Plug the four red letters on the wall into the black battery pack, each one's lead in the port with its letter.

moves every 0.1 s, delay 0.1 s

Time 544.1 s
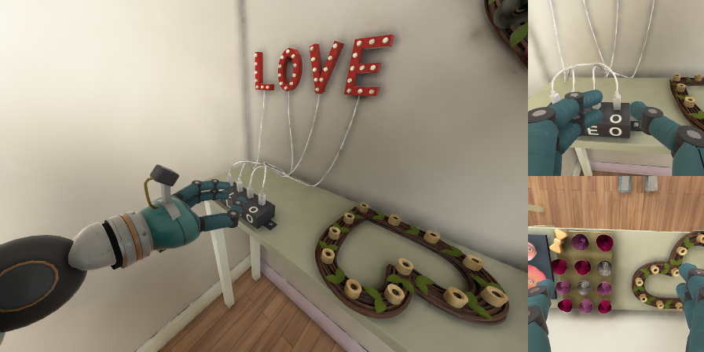C529 R582517253500600501422500562126t500425646i512574647m488574647e613467186 L484549317560519578578510438028t500523645i512478646m488478646e415541205 E539529

hold
hold
hold
hold
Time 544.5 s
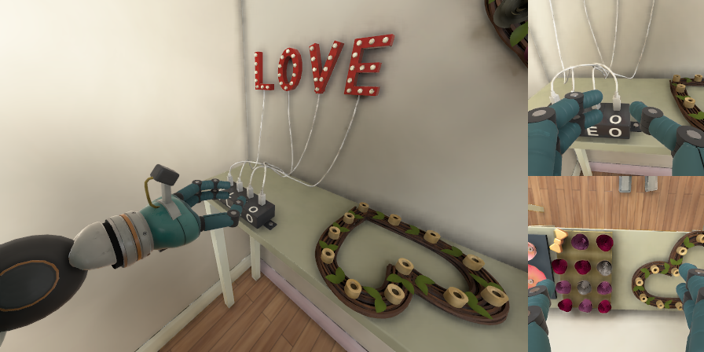C529 R582517253500600501422500562126t500425646i512574647m488574647e613467185 L484549317560519578578510438028t500523645i512478646m488478646e415541205 E539529

hold
hold
hold
hold
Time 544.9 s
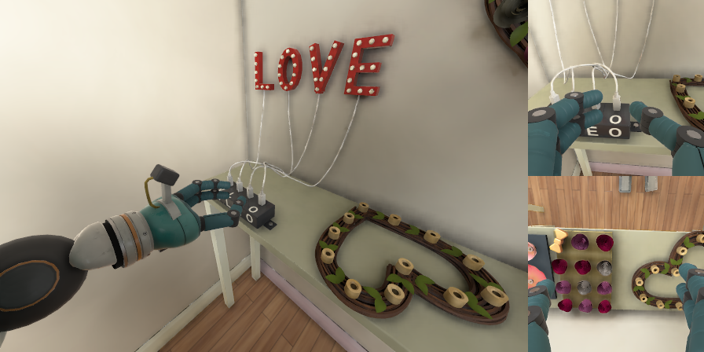C529 R582517253500600501422500562126t500425646i512574647m488574647e613467185 L484549317560519578578510438028t500523645i512478646m488478646e415541205 E539529

done
